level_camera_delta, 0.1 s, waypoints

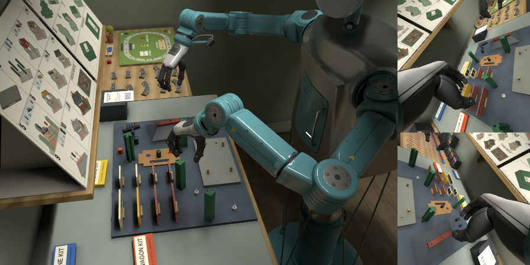R -89 701 1224, -3 100 -4, -66 -5 -75, 40, tips 15 19 124, 21 74 126, 4 74 125. L -33 701 848, -4 100 3, 85 5 -52, 39, tips 15 -20 125, 21 -74 125, 4 -74 125. Base. Camera 915, 0 60 80, 100 1 0

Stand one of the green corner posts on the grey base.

R499500500500500500501t500500500i500500500m500499500 L519510490500500500501t500500500i500500500m500501500 B500500500
